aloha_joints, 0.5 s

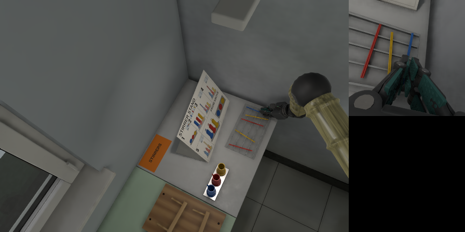R joints 104 37 -28 92 -56 48 24, 604 -753 39, 64 -6 -76, -3 -100 6, 5. Torso joints 803. Base. Camera 528 32 1467, 33 -34 -88, -86 -49 -13
[1.816, 0.643, -0.490, 1.612, -0.971, 0.831, 0.418, 0.04, 0.803, 0.000, 0.000, 0.000]

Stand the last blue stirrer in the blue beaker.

[1.861, 0.634, -0.519, 1.644, -0.985, 0.830, 0.423, 0.00, 0.803, 0.000, 0.000, 0.000]
